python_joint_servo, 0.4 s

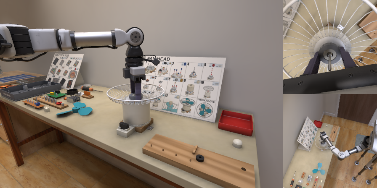R joints -48 91 89 90 89 91 -5, 798 24 936, 0 0 -100, -61 -79 0, 51. Torso joints 666. Base. Camera 314 -320 1140, 79 52 -32, 54 -84 -3
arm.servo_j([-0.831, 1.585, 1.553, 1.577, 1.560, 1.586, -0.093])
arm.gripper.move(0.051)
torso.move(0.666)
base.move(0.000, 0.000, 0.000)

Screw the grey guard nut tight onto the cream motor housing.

arm.servo_j([-0.831, 1.586, 1.551, 1.576, 1.556, 1.587, 0.712])
arm.gripper.move(0.041)
torso.move(0.665)
